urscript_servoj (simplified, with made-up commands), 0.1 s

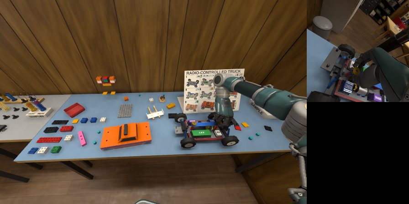R joints 96 33 -111 58 113 -116 -166, 547 -270 933, -3 0 -100, -99 -17 3, 20, tips 15 29 125, 24 64 126, 7 65 126, -10 40 66, -21 39 60. Torso joints 664. Base. Camera 136 14 1392, 72 16 -67, 21 -98 0
servoj([1.6784, 0.5824, -1.9385, 1.0172, 1.9680, -2.0190, -2.8999])
rq_move(202)
set_thumb([0.015, 0.029, 0.125])
set_index([0.024, 0.064, 0.126])
set_middle([0.007, 0.065, 0.126])
set_ring([-0.010, 0.040, 0.066])
set_little([-0.021, 0.039, 0.060])
set_torso([0.664])
set_base([0.000, 0.000, 0.0000])

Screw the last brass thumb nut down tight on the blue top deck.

servoj([1.6734, 0.5817, -1.9344, 1.0065, 1.9763, -2.0190, -2.8866])
rq_move(243)
set_thumb([0.015, 0.033, 0.123])
set_index([0.024, 0.061, 0.126])
set_middle([0.007, 0.062, 0.125])
set_ring([-0.010, 0.040, 0.065])
set_base([0.000, 0.000, 0.0005])
